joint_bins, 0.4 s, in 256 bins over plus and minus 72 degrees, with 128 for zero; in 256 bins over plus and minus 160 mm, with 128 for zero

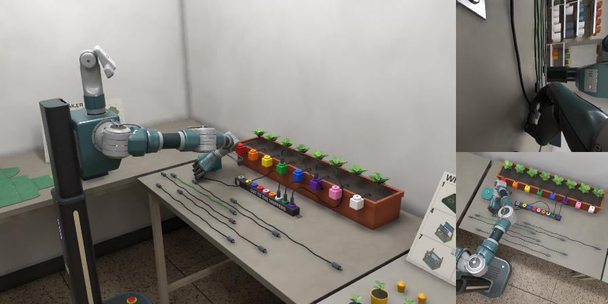R joints 80 7 -108 47 -43 106 -7, 484 41 1, -36 57 -74, -85 -53 2, 2, tips 17 34 105, 19 58 106, 7 44 70, -10 40 62, -21 39 57. Torso joints 626. Base. Camera -434 -1627 836, 51 78 -35, 83 -56 -4

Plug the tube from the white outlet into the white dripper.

132 131 130 134 130 129 132 0 127 124 131 127 132 131 128 128 126 128 128 126 128 128 127 128 128 128 128
